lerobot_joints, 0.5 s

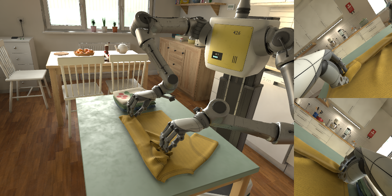R joints 92 29 -118 110 -157 90 -40, 617 -124 34, 45 -12 -88, 85 -23 47, 5, tips 17 40 134, 24 61 135, 6 62 135, -11 61 131. L joints 20 39 -46 111 -11 -48 60, 648 153 39, 46 -12 -88, -85 22 -48, 16, tips 15 -32 135, 25 -63 135, 6 -66 135, -11 -65 131. Torso joints 695. Camera 1066 560 489, -56 -72 -41, -80 59 5
{"right_j1.pos": 91.7, "right_j2.pos": 29.2, "right_j3.pos": -118.3, "right_j4.pos": 110.0, "right_j5.pos": -156.6, "right_j6.pos": 90.1, "right_j7.pos": -39.8, "right_grip.pos": 5, "right_thumb_x.pos": 16.9, "right_thumb_y.pos": 40.4, "right_thumb_z.pos": 133.8, "right_index_x.pos": 24.3, "right_index_y.pos": 61.4, "right_index_z.pos": 134.6, "right_middle_x.pos": 6.2, "right_middle_y.pos": 61.6, "right_middle_z.pos": 134.7, "right_ring_x.pos": -11.1, "right_ring_y.pos": 61.1, "right_ring_z.pos": 131.4, "left_j1.pos": 20.3, "left_j2.pos": 38.6, "left_j3.pos": -46.4, "left_j4.pos": 111.0, "left_j5.pos": -11.0, "left_j6.pos": -48.2, "left_j7.pos": 59.7, "left_grip.pos": 16, "left_thumb_x.pos": 15.4, "left_thumb_y.pos": -32.1, "left_thumb_z.pos": 135.0, "left_index_x.pos": 24.9, "left_index_y.pos": -63.0, "left_index_z.pos": 134.7, "left_middle_x.pos": 6.5, "left_middle_y.pos": -66.0, "left_middle_z.pos": 135.2, "left_ring_x.pos": -11.4, "left_ring_y.pos": -64.9, "left_ring_z.pos": 131.2, "t1.pos": 695.0}

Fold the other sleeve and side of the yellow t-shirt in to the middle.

{"right_j1.pos": 93.6, "right_j2.pos": 33.0, "right_j3.pos": -115.9, "right_j4.pos": 110.6, "right_j5.pos": -148.9, "right_j6.pos": 80.9, "right_j7.pos": -44.5, "right_grip.pos": 15, "right_thumb_x.pos": 15.8, "right_thumb_y.pos": 33.3, "right_thumb_z.pos": 134.0, "right_index_x.pos": 24.4, "right_index_y.pos": 67.0, "right_index_z.pos": 134.8, "right_middle_x.pos": 6.3, "right_middle_y.pos": 66.8, "right_middle_z.pos": 135.3, "right_ring_x.pos": -11.2, "right_ring_y.pos": 68.4, "right_ring_z.pos": 131.4, "left_j1.pos": 26.3, "left_j2.pos": 42.0, "left_j3.pos": -49.5, "left_j4.pos": 114.6, "left_j5.pos": 3.8, "left_j6.pos": -58.4, "left_j7.pos": 56.5, "left_grip.pos": 21, "left_thumb_x.pos": 15.2, "left_thumb_y.pos": -30.5, "left_thumb_z.pos": 134.1, "left_index_x.pos": 24.8, "left_index_y.pos": -71.1, "left_index_z.pos": 135.1, "left_middle_x.pos": 6.5, "left_middle_y.pos": -71.1, "left_middle_z.pos": 135.3, "left_ring_x.pos": -11.4, "left_ring_y.pos": -71.5, "left_ring_z.pos": 131.3, "t1.pos": 694.9}
